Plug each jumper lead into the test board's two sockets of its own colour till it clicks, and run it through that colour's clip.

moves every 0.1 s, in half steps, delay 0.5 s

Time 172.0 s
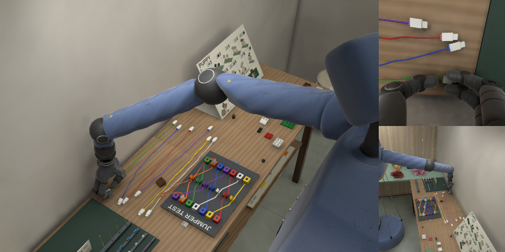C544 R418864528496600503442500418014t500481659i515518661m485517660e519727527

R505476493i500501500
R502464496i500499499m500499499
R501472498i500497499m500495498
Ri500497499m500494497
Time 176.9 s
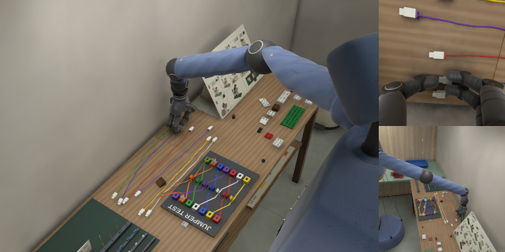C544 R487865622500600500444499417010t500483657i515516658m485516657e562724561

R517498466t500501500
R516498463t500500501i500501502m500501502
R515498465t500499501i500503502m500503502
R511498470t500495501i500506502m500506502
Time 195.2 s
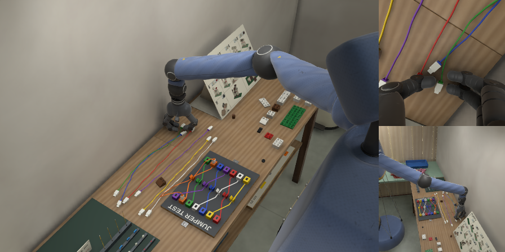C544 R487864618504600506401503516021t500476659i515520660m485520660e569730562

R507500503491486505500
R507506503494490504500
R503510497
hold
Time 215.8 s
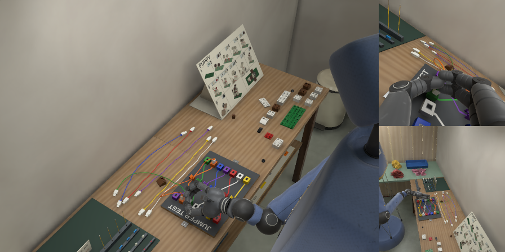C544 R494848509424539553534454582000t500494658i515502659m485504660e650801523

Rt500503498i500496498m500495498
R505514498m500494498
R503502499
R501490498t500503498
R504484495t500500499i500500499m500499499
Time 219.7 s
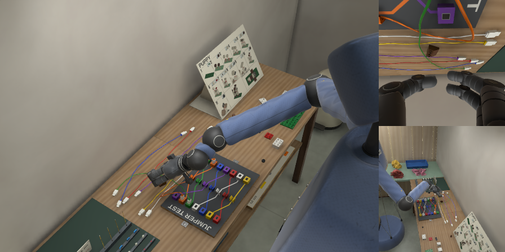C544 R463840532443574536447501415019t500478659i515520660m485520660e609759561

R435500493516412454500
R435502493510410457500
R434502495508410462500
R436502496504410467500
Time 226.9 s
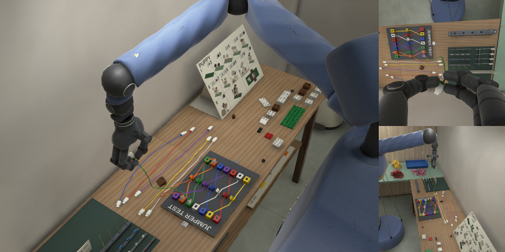C544 R454771479507600506427509432005t500485659i515511659m485514661e529655535

R527638534515554500500e474586499
R530636542514548502500e484600512
R534632546514544502500e488604512
R543616556513536501500e506588527
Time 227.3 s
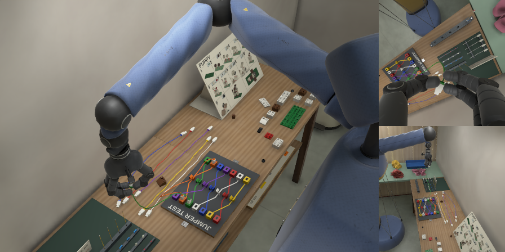C544 R455783461509599509403511478005t500485659i515511659m485514661e516656522

R553596567511526500500e523570541
R560570581508516501500e541546555
R564550587505508502500e559542570
R567536591
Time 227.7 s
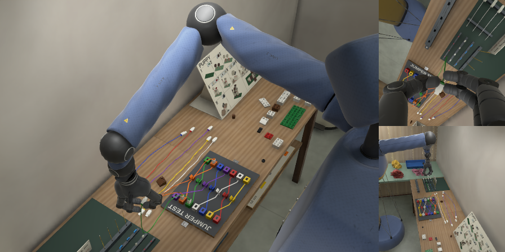C544 R460813469515598515402512518005t500485659i515511659m485514661e512675523

R570532594
R569530596500500500500e572510565
R570532594
R564532587e583540565
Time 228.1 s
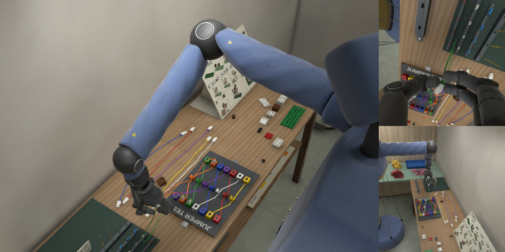C544 R472832485518597518407510536005t500485659i515511659m485514661e520687534

R558538576e585556560
R546546560
R533556543e539550521
R526554536e545564522
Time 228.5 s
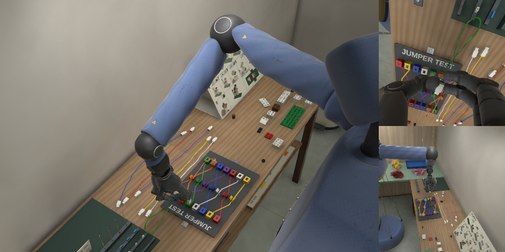C544 R487840506517597518407509536005t500485659i515511659m485514661e536690549

R529536539e552550525
R530508546
R526480549
R527474552
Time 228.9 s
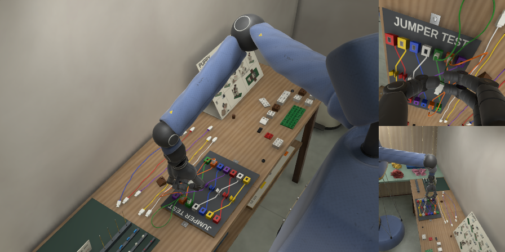C544 R498850521517597518407510536005t500485659i515511659m485514661e550701558

R530484555
R530494555e538492517
R526498549e535490515
R519498532
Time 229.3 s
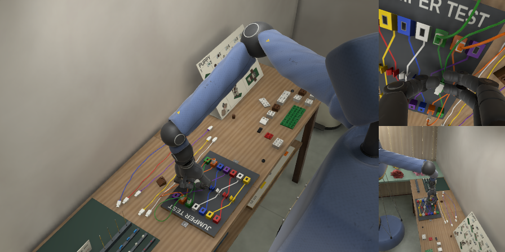C544 R504856531517597518407510537005t500485659i515511659m485514661e561705563

hold
hold
hold
R499498497
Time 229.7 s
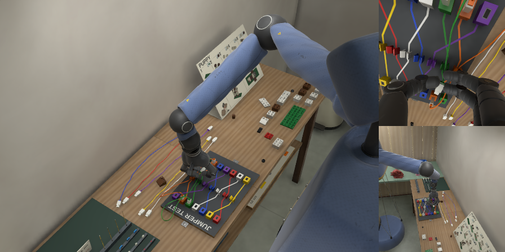C544 R510853543517597518407509536005t500485659i515511659m485514661e570702568

hold
R501502494503512497500
R504506486505528493500
R505512485505528493500
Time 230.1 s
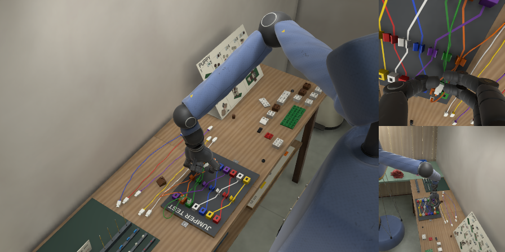C544 R512854546517597518407509536005t500485659i515511659m485514661e572701568

R505518489504520495500
R503522493502510496500
R502524496
R504516495500504500500
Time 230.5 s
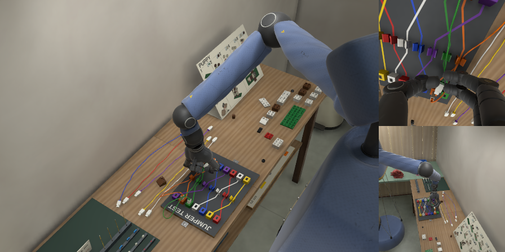C544 R512854545519596518410510542005t500485659i515511659m485514661e569704567

R506504492502508501500
R509498491502512501500
R509498489500514500500e500502500
R514498489500516500500e504502502
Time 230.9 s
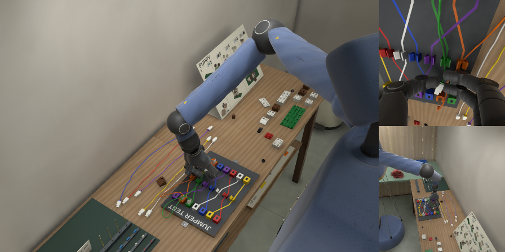C544 R513859544525595517417512554005t500485659i515511659m485514661e566709565

R517496486500518500500e515510505
R516498489500512500500e514510504
R507498494
hold
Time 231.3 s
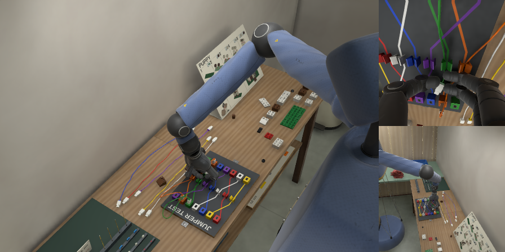C544 R514861543526595516421512560005t500485659i515511659m485514661e567710566

hold
R496494509497490507500i500499500
R494490519493480512500
R491492526493472510500e547504517
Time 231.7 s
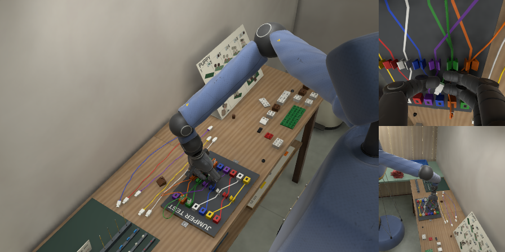C544 R517861541527595513427512567005t500485659i515511659m485514661e569710566

R483496528498466505500t500506497i500498500m500493497e529516508
R481498529500466500500t500511493i500494497m500488494e510512502
R480496526500466500500t500517489i500489494m500483491e500502500
R483490523502468501500t500520486i500488493m500481489e496486500
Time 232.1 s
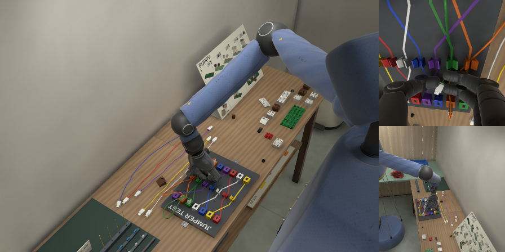C544 R516860543522597512422510561005t500485659i515511659m485514661e573709568

R487488518502474501500m500480488e497486501
R491490509502486501500t500519487i500496499m500479489
R498494504500496500500t500516490i500500501m500481491
Rt500512492i500502502m500484493
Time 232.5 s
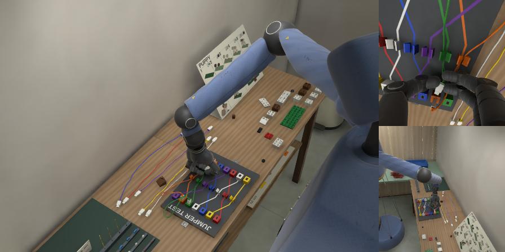C544 R512860549517597516409510540002t500486659i515506656m485514662e577710569

Rt500511493i500502502m500485493
hold
hold
R492492488498502504500
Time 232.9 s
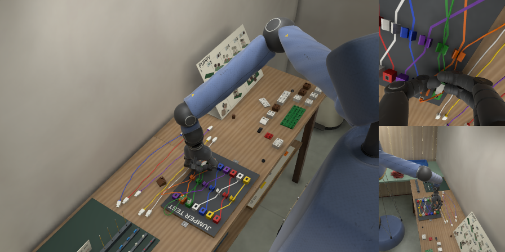C544 R511858552515597518404509528000t500487660i515501655m485516662e576708570

R487486481495504511500
R490476487489508524500e563480521
R496468498484514537500t500512492m500484493e614476533
R500464504483520543500t500514491i500498499m500482492e653496535
R506470511486528546500t500516489i500497498m500481490e670518527
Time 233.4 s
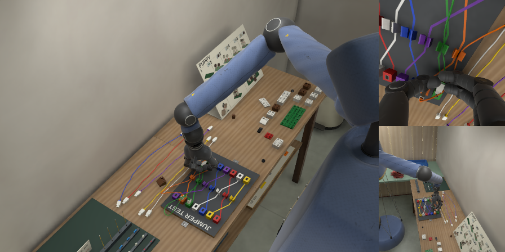C544 R510858552515597518405509528000t500487660i515503656m485515662e577707570

R507476514489534550500t500517488i500496497m500479489e670524516
R507482514487536553500t500519486i500495497m500478488
R507482514486538555500t500521485i500494496m500476487
R511480516483540558500
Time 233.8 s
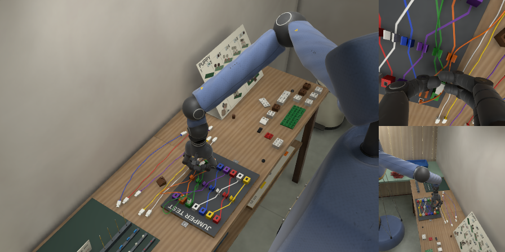C544 R508854550497600509407493536000t500487660i515503656m485515663e597704575

R510480517478540560500i500494496m500475486e657550471
R513482519477540562500e631550466
R512484518481542562500e605554466
R513490515491544555500
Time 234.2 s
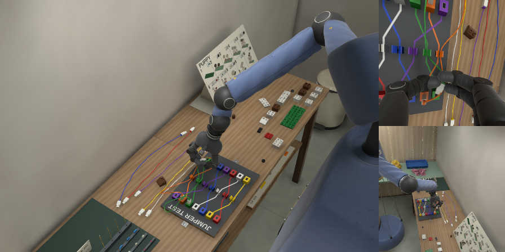C544 R508849553464593506426468559000t500488660i515501655m485516663e631711577

R516496509501546547500
R515500505506548540500
R516502503506544540500
R515504505508540541500e473602473
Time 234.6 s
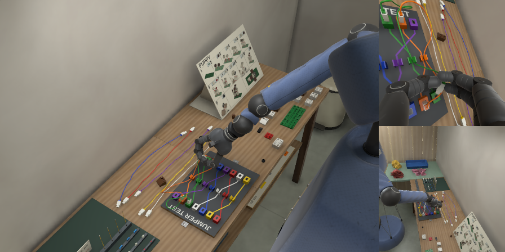C544 R509845557431572509464455582000t500488660i515500655m485516663e658721571

R515504505509538543500
R514504504509536548500
R514508502510532546500
R512514499512526538500e468618440
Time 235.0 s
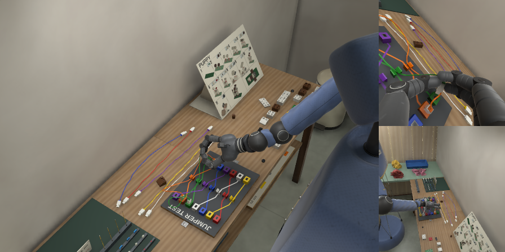C544 R511844560419548534507451587000t500488660i515500656m485516663e662737565

R510516498511518525500e483594444
R508510497508510512500
hold
R499498497
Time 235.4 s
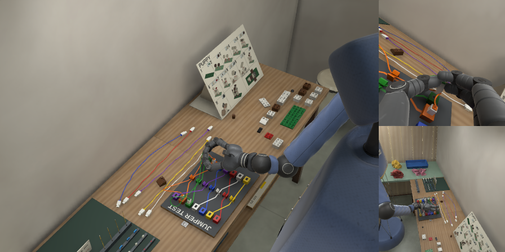C544 R514844563420521556543456579000t500488660i515500656m485516663e654760557

R499500497500502500500t500519486i500496497m500477487
Rt500516489i500498499m500479490
Rt500512492i500501501m500482492
R502490496t500511492m500483492
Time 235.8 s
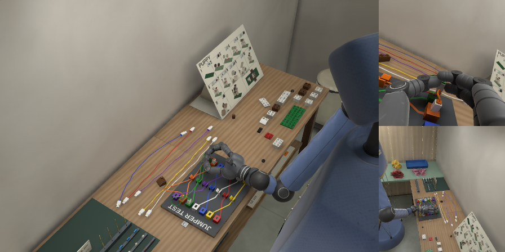C544 R516846563424507565557459571000t500488660i515500655m485516663e652772550

R502474496t500511492e524498495
R499462497e539498491
R500460496t500513491i500499499m500484492e542498490
R501464498t500514491i500498499e535496491
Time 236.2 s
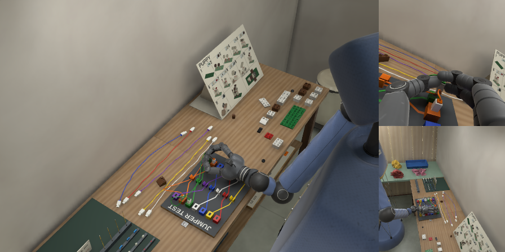C544 R516847563425507565558459571000t500488661i515501656m485515663e652773550

Rm500483492
Rt500514490
Rt500515490m500483491
R501496498t500515489i500497498
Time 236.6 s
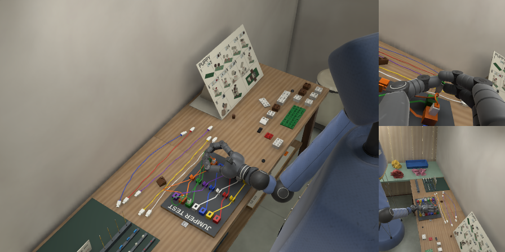C544 R515841563425507566558459571000t500488661i515502657m485513663e658772548

Rm500482490
hold
R502496496t500516488m500481490
Ri500496498
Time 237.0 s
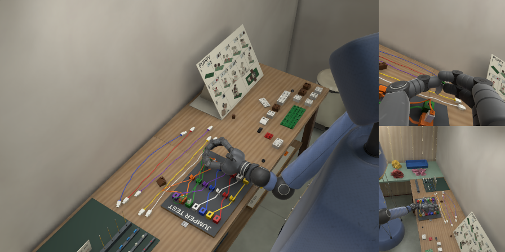C544 R516838563425507565558459571000t500488661i515502657m485513663e660772548

Rt500517488
Rt500517487i500496497m500480489
Ri500496497
R499496497t500518487i500495497
R499496502498492499500m500479489
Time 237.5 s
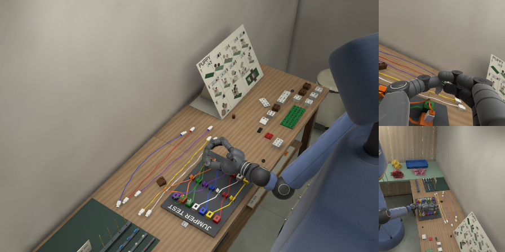C544 R516838563425507565558459571000t500489661i515501656m485513663e660772548

R498498505497480497500t500518486m500479488
R498500510495466496500t500520484i500494495m500477487
R498504514495456496500t500521484i500493495
R498506514498452499500
R498506514499454502500e515444524
R499518508500466504500e498474514
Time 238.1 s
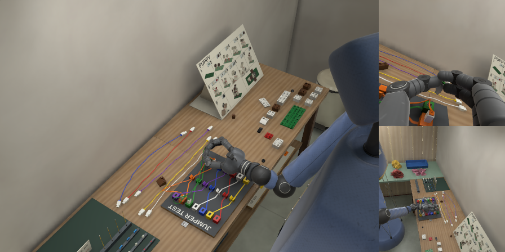C544 R515838564421508560553460575000t500489661i515501656m485513663e662768550

R501528503501480503500
R501532492
R507524490
R509514484
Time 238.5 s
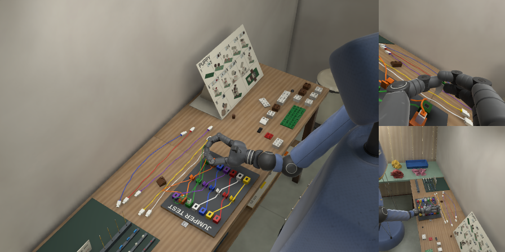C544 R514840566406509533527461588000t500489661i515500656m485514663e668754556

R511504481
R508500482
hold
hold
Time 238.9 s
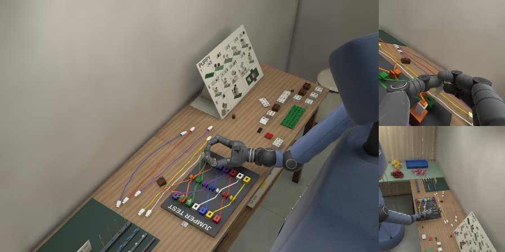C544 R515846566403507524520461590000t500489661i515500656m485514663e667756555

hold
hold
hold
hold
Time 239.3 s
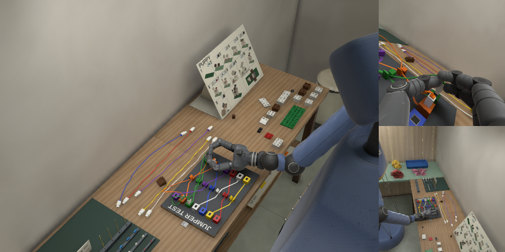C544 R516847563403507525520461590000t500489661i515500656m485514663e668757555

R499498497
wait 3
R502498496
R502502495
R500502496
R498502499
R498500499
R499502497
hold
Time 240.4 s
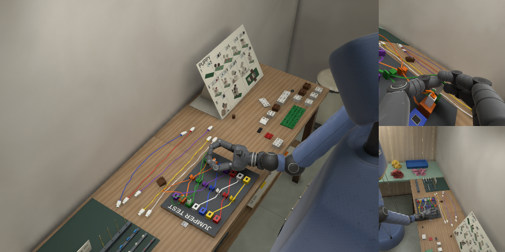C544 R516848563403507525520461590000t500489661i515500656m485514663e668757554

R499500497
hold
hold
R501500498
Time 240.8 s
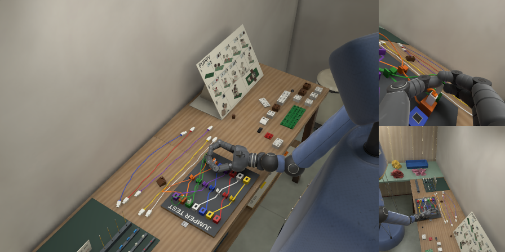C544 R516849563403507525520461590000t500489661i515500656m485514663e667758554

hold
hold
R502502496
R504502495
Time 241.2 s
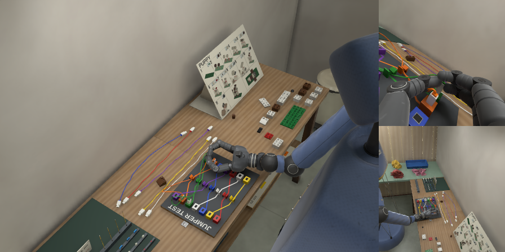C544 R516849563403507525520460590000t500489661i515500656m485514663e667758554

R505504493498500499500
R505504493497500497500
R505506493498500495500t500521483i500492495m500475486
R505508493498500495500
R505508493497500497500
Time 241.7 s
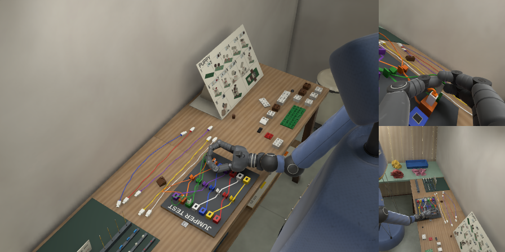C544 R516849563403507525520460590000t500489661i515501656m485514663e667758554

Re497498503
R504508495
hold
hold
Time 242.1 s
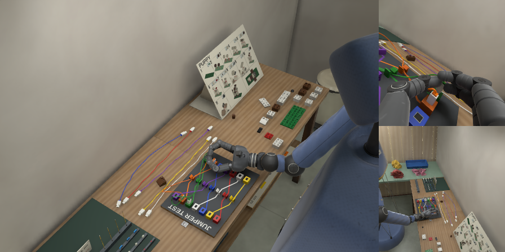C544 R516849563404509525519461590000t500490661i515501656m485514663e668757554

R507512494
R508516492
R508520492
R507522494
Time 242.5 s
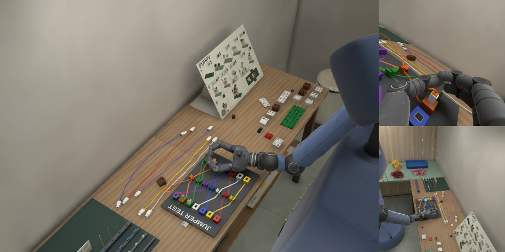C544 R516849563404510525519462590000t500490661i515500657m485514663e667756555

hold
hold
hold
hold
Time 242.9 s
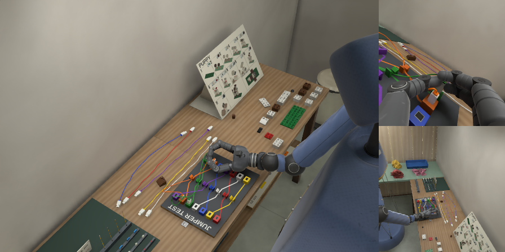C544 R516850562404510525519462590000t500490661i515500657m485515664e667757555

hold
R508512492
R508514492
R508516492
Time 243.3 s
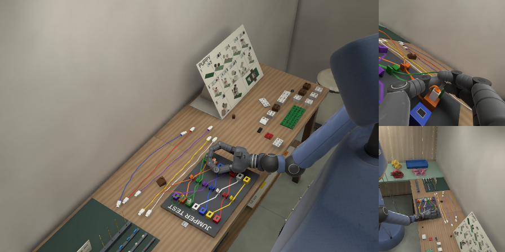C544 R516851562404510525519462590000t500490661i515500657m485515664e667757555

R508518492
hold
hold
hold
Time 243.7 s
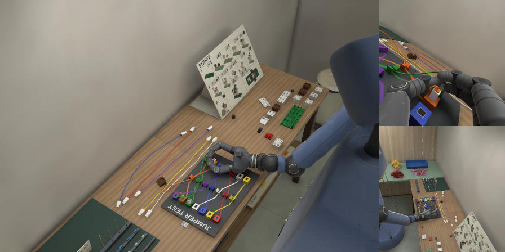C544 R517851562404510525519461590000t500490661i515500657m485515664e667758554

hold
R504506495
R502498496t500521484m500478487
Rt500514488i500498497m500481489
